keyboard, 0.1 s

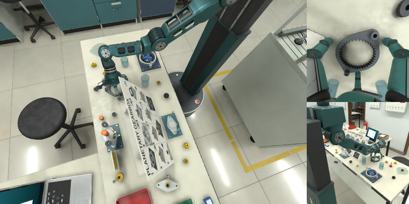R -179 773 396, 0 100 0, -26 0 96, 135, tips 0 -76 153, 66 38 153, -65 38 153. Base. Camera 787, 6 93 37, 100 -6 0

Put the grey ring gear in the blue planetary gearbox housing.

> x2 thumb 0 3 0 index -2 -1 0 middle 3 -1 0
